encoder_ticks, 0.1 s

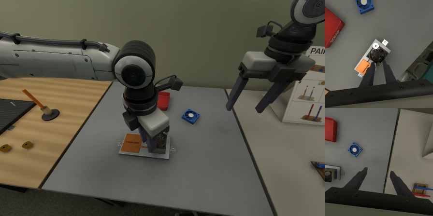R joints 110 61 -91 110 105 -102 61, 408 -292 147, 0 0 -100, -18 -98 0, 84. L joints 104 19 -94 113 102 -85 -142, 344 22 75, 0 0 -100, -82 -57 0, 29. Torso joints 258. Base. Head -4 46. Camera 150 -6 429, 69 -5 -72, -7 -100 0
3296,2748,1012,3302,3239,888,2737,84,3234,2261,976,3335,3214,1078,432,29,258,0,0,2048,1999,2570

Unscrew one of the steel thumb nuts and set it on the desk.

3296,2748,1012,3302,3239,888,2737,84,3222,2262,986,3335,3206,1068,241,29,259,0,0,2048,2000,2570
